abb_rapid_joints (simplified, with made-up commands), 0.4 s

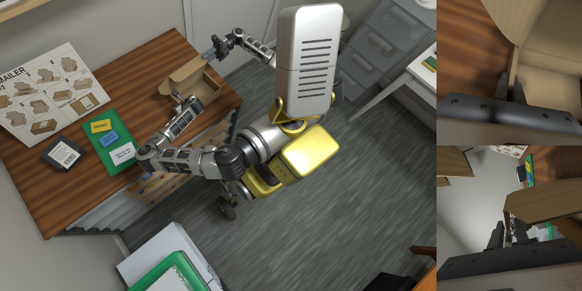R joints 48 19 -35 59 126 -78 9, 530 -22 1060, -11 99 0, -6 -1 -100, 23. L joints 61 44 -89 114 22 -76 87, 485 167 900, 64 7 -76, 12 -99 0, 9. Torso joints 472. Base. Camera -73 398 1921, 25 -24 -94, -59 -80 5
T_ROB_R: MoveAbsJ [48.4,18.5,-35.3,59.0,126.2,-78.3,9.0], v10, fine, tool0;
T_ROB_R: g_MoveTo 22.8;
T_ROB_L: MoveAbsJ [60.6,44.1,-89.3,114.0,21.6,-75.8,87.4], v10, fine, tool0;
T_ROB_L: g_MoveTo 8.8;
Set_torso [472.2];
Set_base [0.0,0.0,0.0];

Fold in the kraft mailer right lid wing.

T_ROB_R: MoveAbsJ [48.6,19.1,-35.4,59.0,126.6,-78.5,11.0], v10, fine, tool0;
T_ROB_R: g_MoveTo 29.7;
T_ROB_L: MoveAbsJ [60.4,43.9,-89.4,113.8,21.5,-75.6,87.6], v10, fine, tool0;
T_ROB_L: g_MoveTo 0.0;
